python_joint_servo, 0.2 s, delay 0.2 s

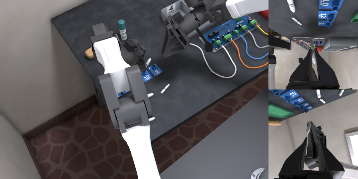R joints 20 14 112 4 45 -10, 438 -43 159, 28 85 -45, -84 44 32, 27. L joints 20 42 71 53 38 -65, 470 33 109, -13 -79 -60, 99 -9 -10, 9. Camera -61 392 963, 47 -28 -84, -61 -79 -8
right.servo_j([0.343, 0.241, 1.961, 0.064, 0.788, -0.170])
right.gripper.move(0.027)
left.servo_j([0.351, 0.727, 1.244, 0.927, 0.662, -1.139])
left.gripper.move(0.009)

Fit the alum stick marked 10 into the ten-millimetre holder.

right.servo_j([0.338, 0.340, 1.915, -0.093, 0.708, -0.173])
left.servo_j([0.328, 0.757, 1.244, 0.915, 0.553, -1.186])
left.gripper.move(0.004)
